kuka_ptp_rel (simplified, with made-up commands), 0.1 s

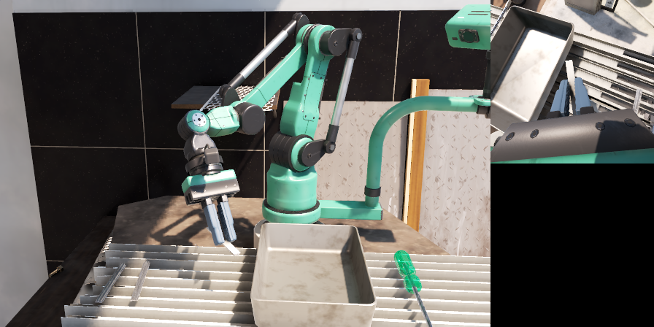R joints 48 -16 125 37 84 97, 231 -98 1050, 51 32 -80, 54 -84 0, 8. Camera 916 1 1378, -95 -9 -30, -9 100 -1

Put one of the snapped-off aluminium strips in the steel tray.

PTP_REL {A1 -2.82, A2 -2.22, A3 -1.50, A4 -0.01, A5 0.65, A6 -0.95}
GRIP(0.0)
